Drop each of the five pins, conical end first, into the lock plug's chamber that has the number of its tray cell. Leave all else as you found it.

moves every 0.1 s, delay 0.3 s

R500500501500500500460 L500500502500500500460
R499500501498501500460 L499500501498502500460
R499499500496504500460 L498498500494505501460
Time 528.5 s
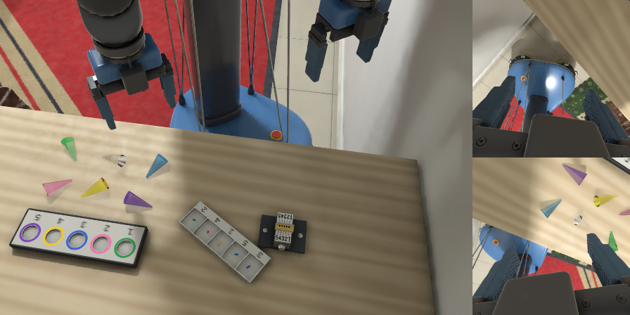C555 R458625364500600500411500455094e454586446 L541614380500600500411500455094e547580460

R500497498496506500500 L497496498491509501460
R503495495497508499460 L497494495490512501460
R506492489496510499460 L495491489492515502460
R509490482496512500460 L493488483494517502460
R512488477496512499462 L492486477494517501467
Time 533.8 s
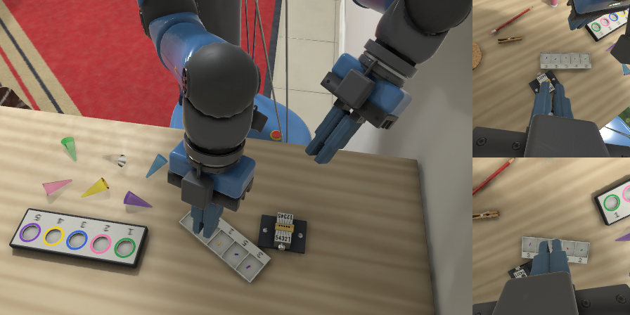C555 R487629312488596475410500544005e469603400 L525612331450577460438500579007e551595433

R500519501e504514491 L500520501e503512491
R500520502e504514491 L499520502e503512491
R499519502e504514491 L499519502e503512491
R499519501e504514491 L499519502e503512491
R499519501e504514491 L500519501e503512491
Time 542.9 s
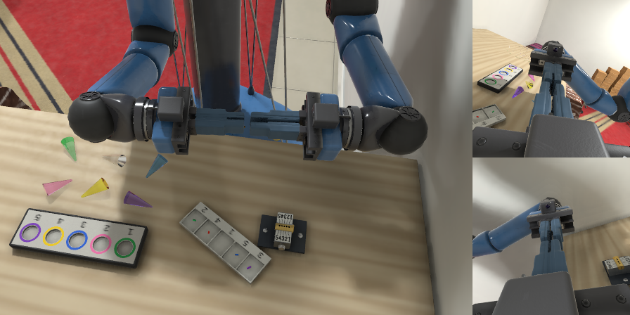C555 R501617352600501495495520402002e452639433 L503617351400496503504479598007e555617433

hold
R499501500 L500501501
hold
hold
hold
L496500503500501500500
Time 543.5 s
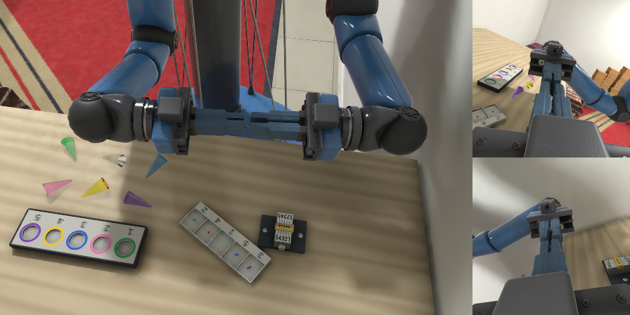C555 R501617351600501495495520402002e452639433 L504617351400496503504479598007e555617432

L493501503500501501500
L494501502
L495501502
hold
L498500502
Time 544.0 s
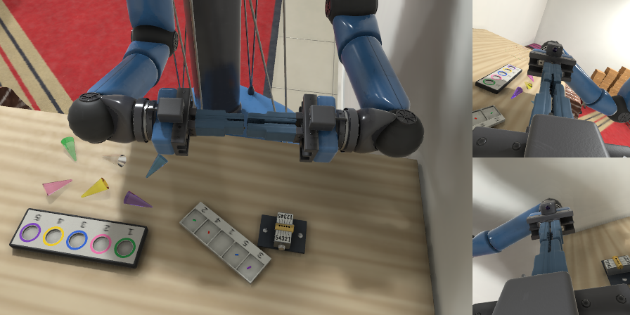C555 R501617351600501495495520402002e452639433 L502617351400495504505479598007e554617432

L499500502500500500497
hold
R500500502500499499500
hold
L499500502500500499497
hold
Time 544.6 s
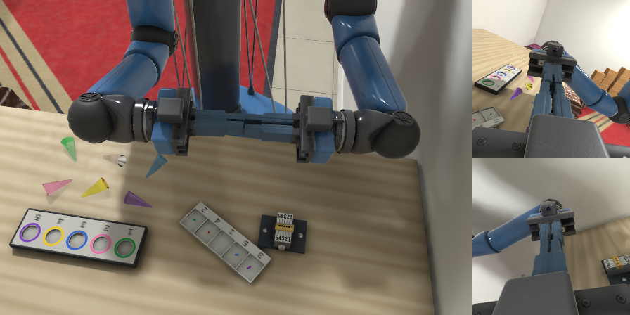C555 R501617351600501495495520402002e452639433 L501617351400495504505479598002e554617432

hold
hold
L498500502500500500509
hold
hold
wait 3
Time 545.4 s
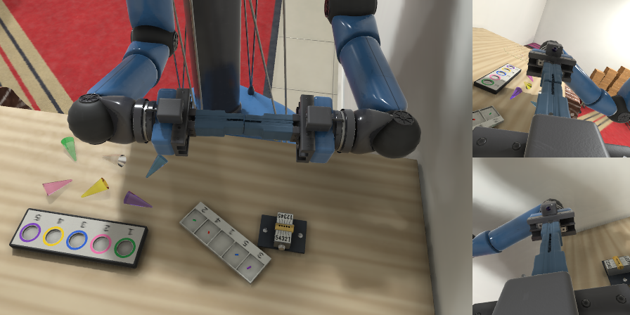C555 R501617351600501496496520402002e452639433 L501617351400495505506479598001e554617432

R500501501500500500500
hold
hold
R500500502500500500510
R500500502500500500506 L499499502
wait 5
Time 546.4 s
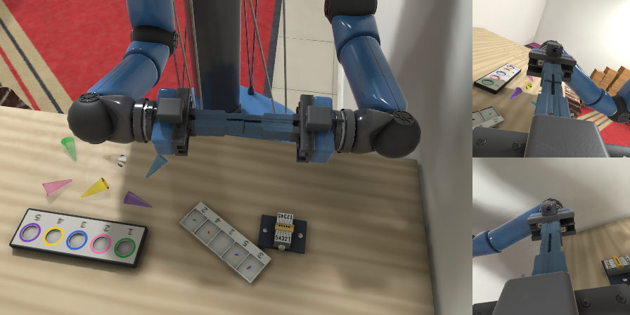C555 R501617351600501495495520402006e452639433 L501617351400495505505479598002e554617432

R498501501 L501500502
R496501501 L503500502499499500500
R495501501500500503500 L506501501499497496500
R496503500499500506500 L507503499500495492500
R500508498499501509500 L509506493500493489500
R504514496500501511500 L512510488500492487500
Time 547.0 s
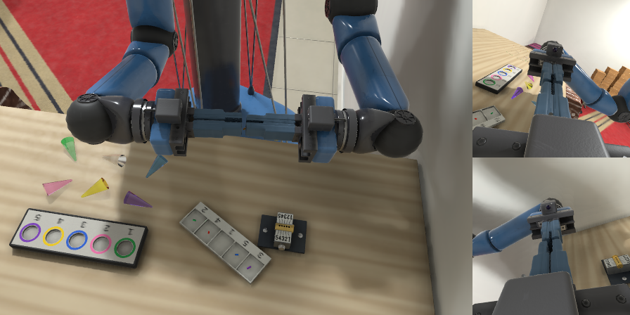C555 R500617351600503495495521402006e452639433 L503618351400498503503479598002e554617433

R509519494500501511500 L514514482499491485500
R513523492499501511500 L515517479499491485500
R516527490499501511500 L514520476500491485500
R517528489500501512500 L514523475500490485500
R518528490500501512500 L513524475499490485500
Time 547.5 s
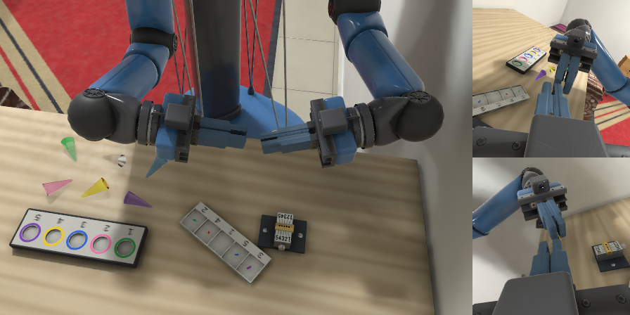C555 R504626348597522494490518402006e452638430 L510624343403522488484482597002e556617432

R518527490499501512500 L512524476499491485500
R517525491499501511500 L510523478499491485500
R515521492499502511500 L508523481499491485500
R511516495500502511500 L505520486499491486500
R508511497500501510500 L502517492500492487500
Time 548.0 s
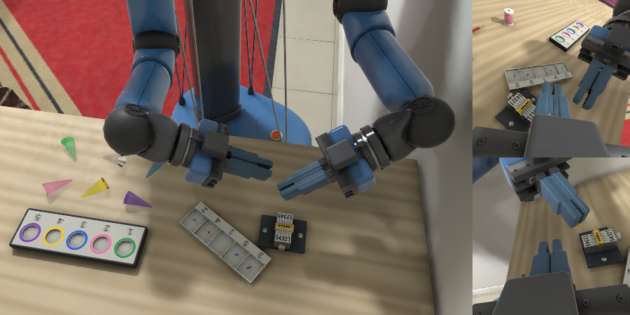C555 R514640342590542492485514402006e455637426 L517637328416547472463490592002e556612427

R504506499500500507500 L501512497500494491500
R501502500499501504500 L500506500499496494500
R500501501499501502500 L499503501
R500501502500500501500 L499501502500499499500
hold
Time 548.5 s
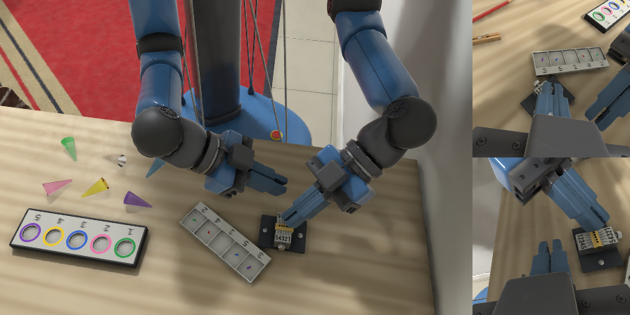C555 R518646340583555490481511402006e457637424 L519645323432562462450499587002e553613428

R499500501
hold
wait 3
R496500496499498503500
R491499489498495506500
R484498478498494507500
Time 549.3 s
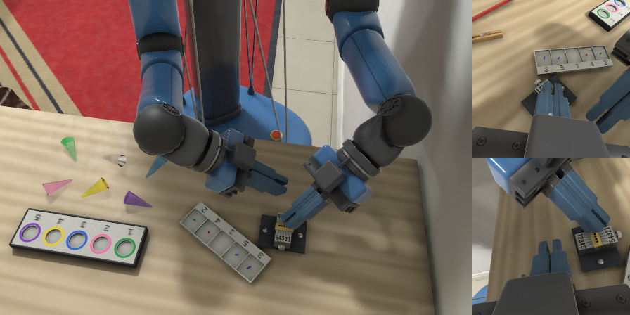C555 R518646340582556490481511402006e457637424 L519645323433563461450499586002e553614428

R478499469498494508500
R475500466497494508500
R475501466497494508500
R476505469498494508500
R480508475498494508500
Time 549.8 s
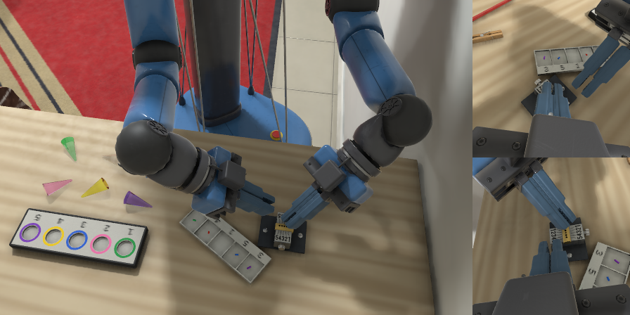C555 R509645326575566496491505401006e457632407 L519645323433563461450499586002e553614428

R488510484498496507500
R494509493498497505500
R498506499
hold
hold
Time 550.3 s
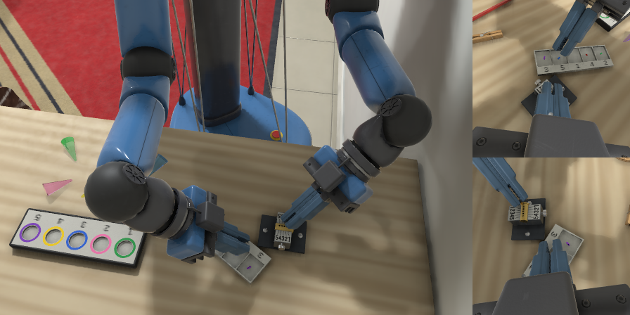C555 R501649314566575501500501400006e456625394 L519645323433563461450499586002e553614428

hold
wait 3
R500499501
hold
hold
hold
